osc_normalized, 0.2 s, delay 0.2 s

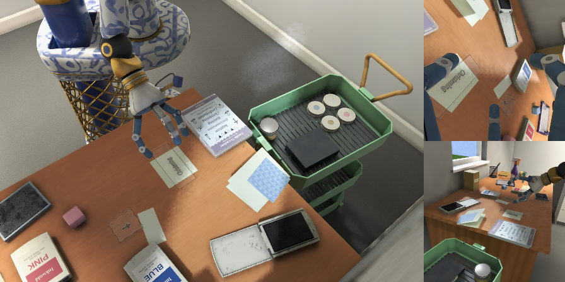R 180 -532 128, 45 -67 -59, -55 -73 40, 105, tips 0 -61 146, 52 30 147, -53 30 147. Camera 258 -1012 819, 3 57 -82, 100 -5 0

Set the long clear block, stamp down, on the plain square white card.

done
